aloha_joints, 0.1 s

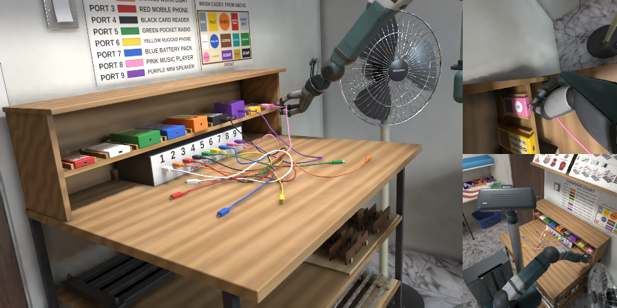R joints -90 61 76 -9 140, 53 787 902, -38 91 -14, 51 8 -85, 0, tips 18 41 123, 23 51 124, 6 57 126. Torso joints 645. Base. Camera -1204 9 1117, 75 61 -25, 61 -79 -8
[-1.567, 1.072, 1.328, -0.151, 2.444, 0.00, 0.018, 0.041, 0.123, 0.023, 0.051, 0.124, 0.006, 0.057, 0.126, 0.645, 0.000, 0.000, 0.000]

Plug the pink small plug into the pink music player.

[-1.568, 1.077, 1.319, -0.147, 2.445, 0.00, 0.018, 0.058, 0.116, 0.022, 0.045, 0.122, 0.006, 0.046, 0.121, 0.645, 0.000, 0.000, 0.001]
